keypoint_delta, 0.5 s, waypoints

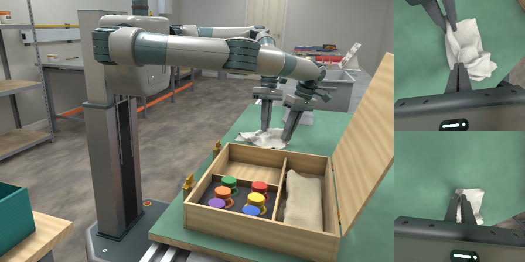R 346 412 1057, -25 97 3, -81 -19 -56, 10. L 283 408 1146, -6 97 -25, -85 -18 -50, 3. Base. Camera 447, 0 35 94, 100 -1 0

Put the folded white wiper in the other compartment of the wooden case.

R515508511495500496502501501 L516508510503501502495500498 B500500500
